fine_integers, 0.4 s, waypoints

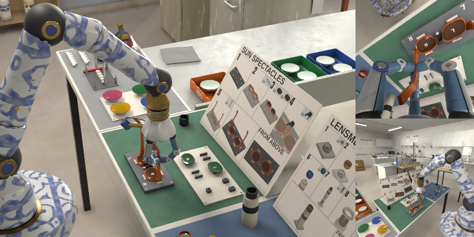R 475 47 85, -2 -2 -100, 85 53 -3, 2, tips 0 -8 133, 9 5 133, -7 4 132. Base. Camera 96 -1145 1033, 29 79 -54, 94 -35 -1
47539,4678,8505,-15132,-27426,501,215,0,-838,13261,937,545,13258,-685,413,13246,0,0,0

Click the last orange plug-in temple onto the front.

47549,4693,7422,-15137,-27430,491,2355,100,1460,11061,-1956,-1155,9803,1890,-1169,9998,7,-11,1
